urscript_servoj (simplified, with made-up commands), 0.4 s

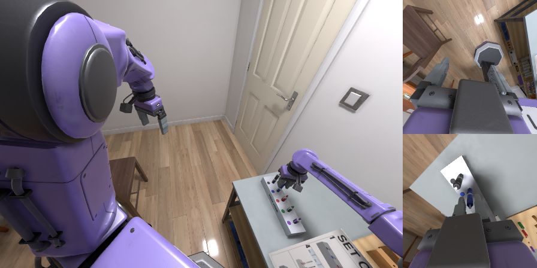R joints 81 25 83 66 -65 -92 52, 604 -144 122, 0 0 -100, 31 -95 0, 24. L joints 170 -14 -38 113 42 -81 -21, 382 411 422, 0 0 -100, 0 -100 0, 94. Torso joints 796. Base. Camera 122 42 758, 63 37 -68, 51 -86 0
right: servoj([1.4185, 0.4305, 1.4494, 1.1484, -1.1422, -1.6057, 0.8990])
right: rq_move(191)
left: servoj([2.9602, -0.2421, -0.6665, 1.9736, 0.7279, -1.4104, -0.3669])
left: rq_move(0)
set_torso([0.796])
set_base([0.000, 0.000, 0.0000])

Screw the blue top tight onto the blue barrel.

right: servoj([1.3571, 0.4303, 1.5541, 1.1432, -1.1954, -1.6748, -0.0583])
left: servoj([2.9608, -0.2422, -0.6668, 1.9721, 0.7283, -1.4125, -0.3657])
